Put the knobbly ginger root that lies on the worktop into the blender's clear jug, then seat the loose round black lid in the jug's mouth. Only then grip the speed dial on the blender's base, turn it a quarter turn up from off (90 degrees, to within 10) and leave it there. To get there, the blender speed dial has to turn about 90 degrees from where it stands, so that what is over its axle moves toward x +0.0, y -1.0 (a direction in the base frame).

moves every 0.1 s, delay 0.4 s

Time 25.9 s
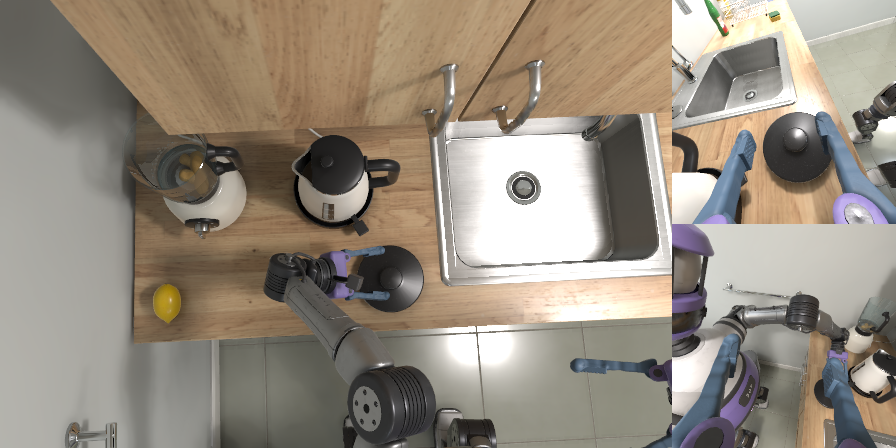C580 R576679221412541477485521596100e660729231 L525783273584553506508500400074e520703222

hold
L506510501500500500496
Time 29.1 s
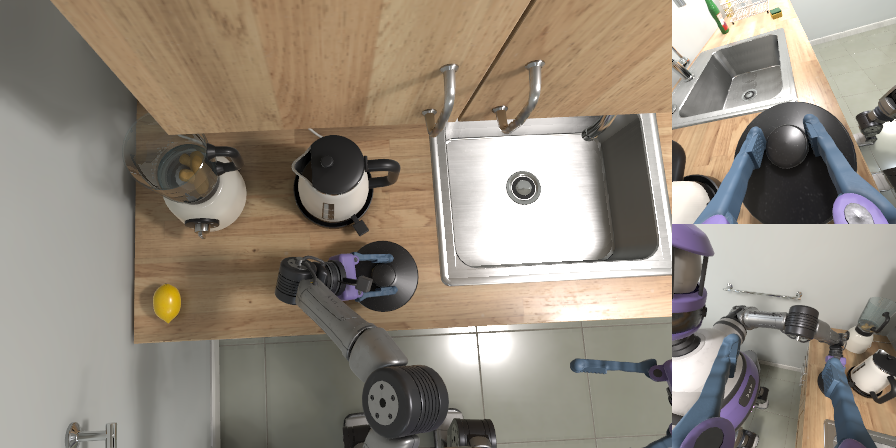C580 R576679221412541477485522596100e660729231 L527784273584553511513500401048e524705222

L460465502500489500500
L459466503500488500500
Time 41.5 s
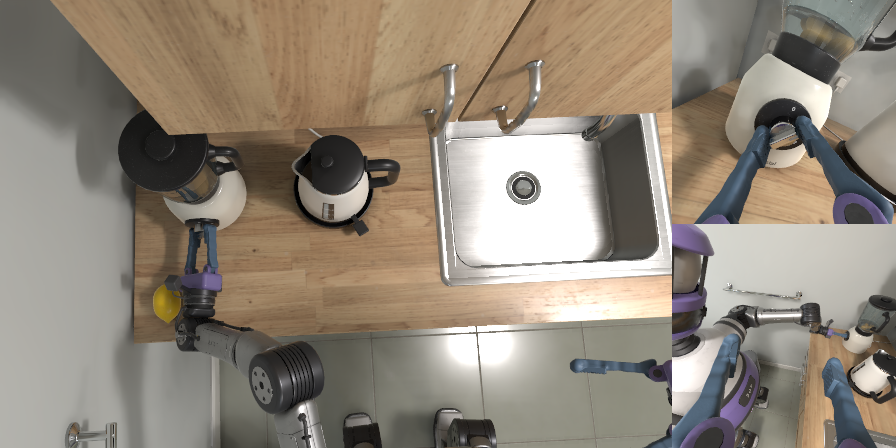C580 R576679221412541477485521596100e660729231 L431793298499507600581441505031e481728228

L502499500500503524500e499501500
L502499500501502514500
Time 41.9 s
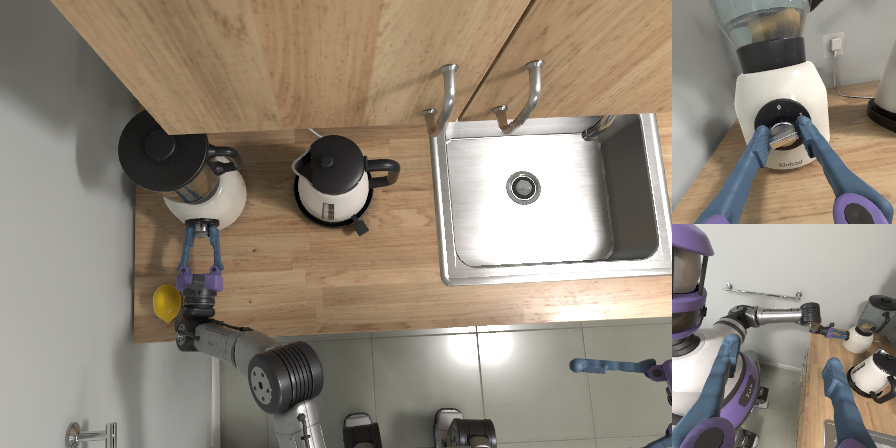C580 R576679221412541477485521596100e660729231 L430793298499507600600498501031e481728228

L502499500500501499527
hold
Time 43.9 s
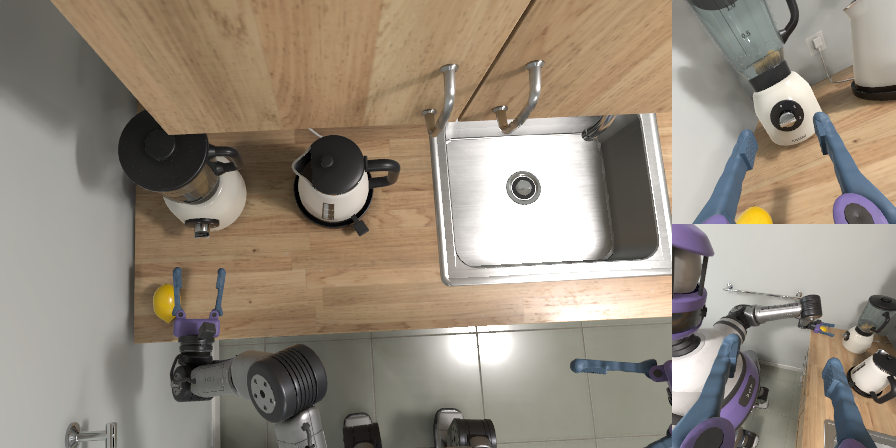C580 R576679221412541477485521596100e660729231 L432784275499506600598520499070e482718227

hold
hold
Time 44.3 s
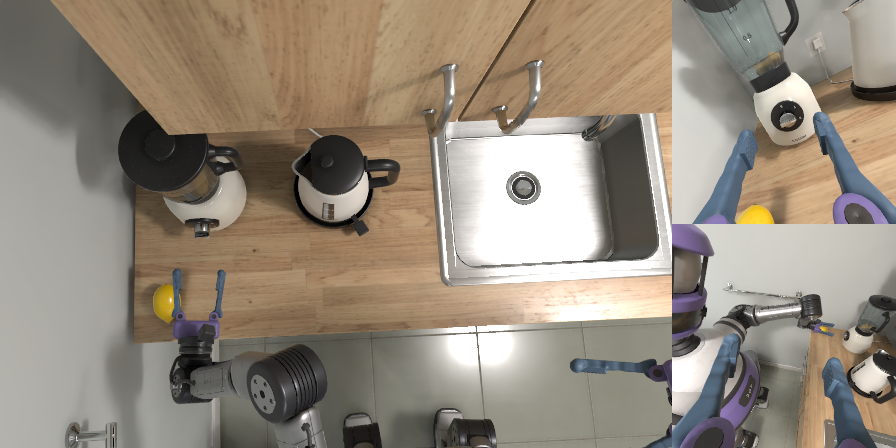C580 R576679221412541477485522596100e660728231 L432784275499506600598520499070e482718227

hold
hold
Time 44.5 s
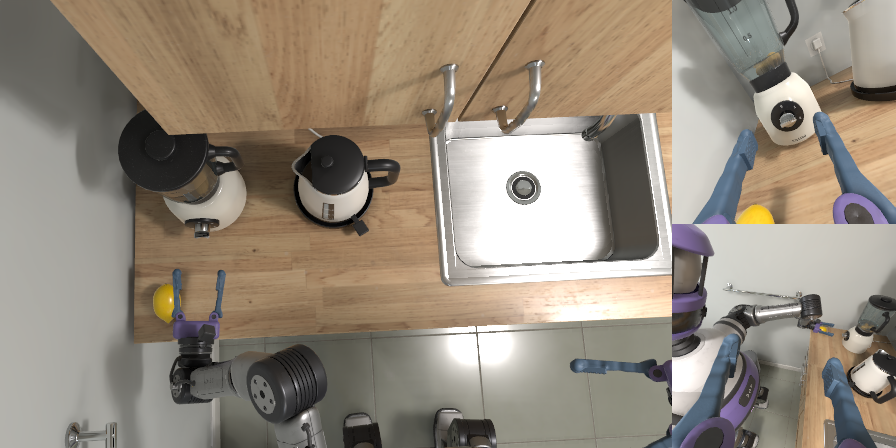C580 R576679221412541477485521596100e660728231 L432784275499506600598520499070e482718227

hold
hold
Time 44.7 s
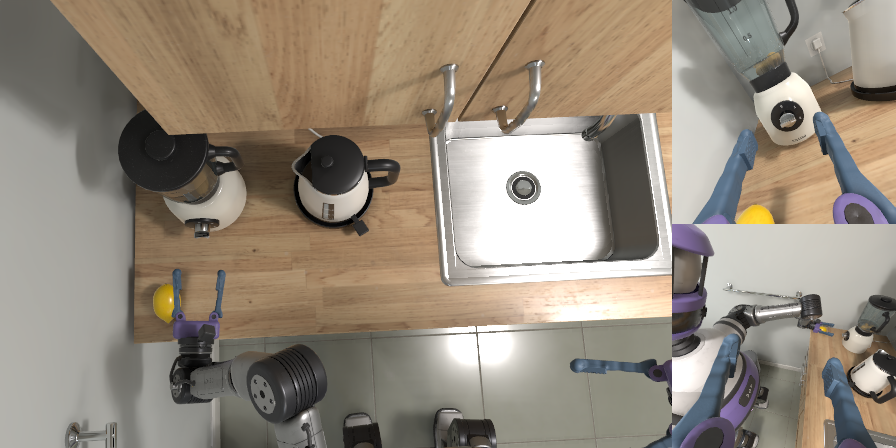C580 R576679221412541477485521596100e660728231 L432784275499506600598520499070e482718227

hold
hold
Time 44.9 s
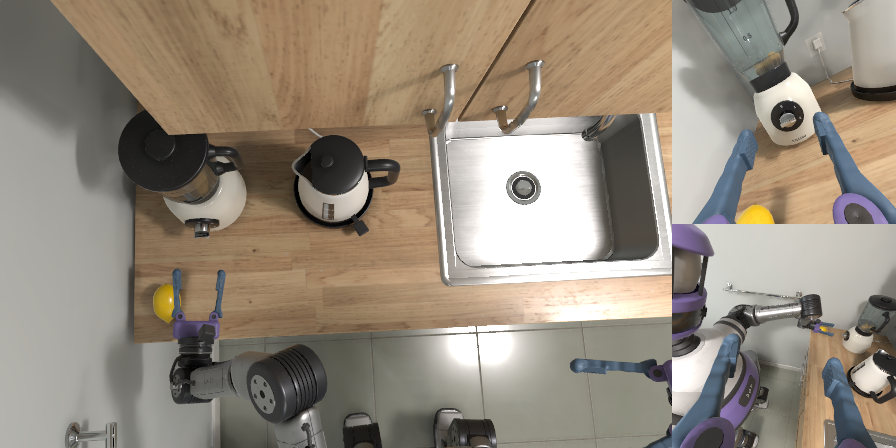C580 R576679221412541477485521596100e660728231 L432784275499506600598520499070e482718227

hold
hold
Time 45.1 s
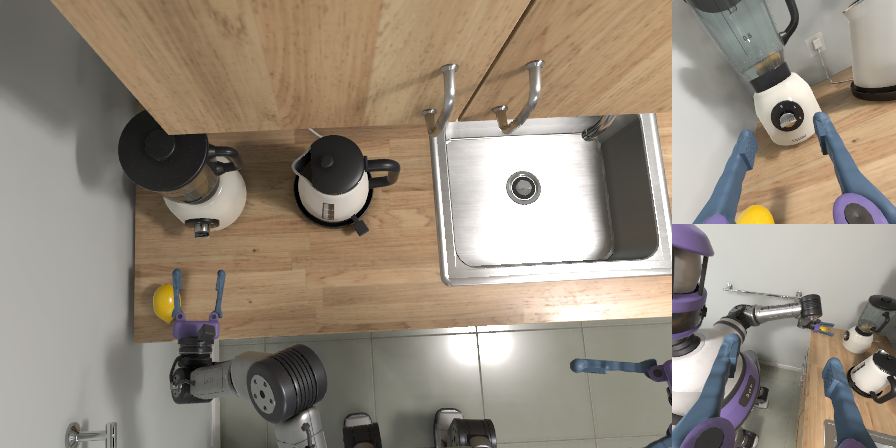C580 R576679221412541477485521596100e660728231 L432784275499506600598520499070e482718227

hold
hold
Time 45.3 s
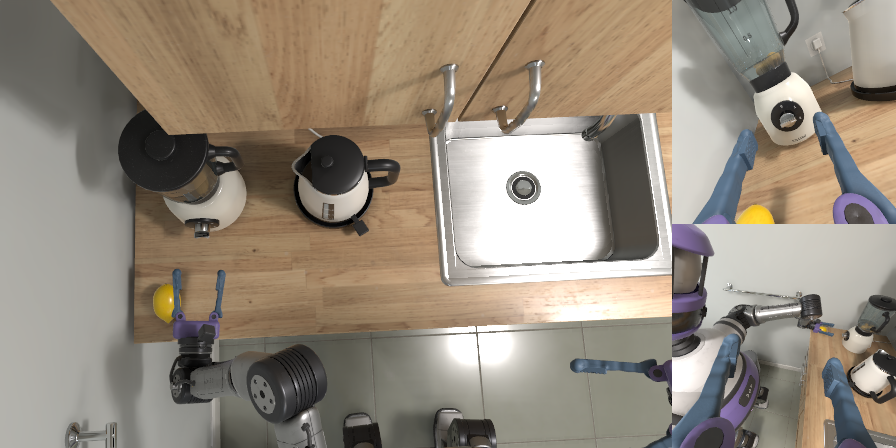C580 R576679221412541477485521596100e660728231 L432784275499506600598520499070e482718227

done
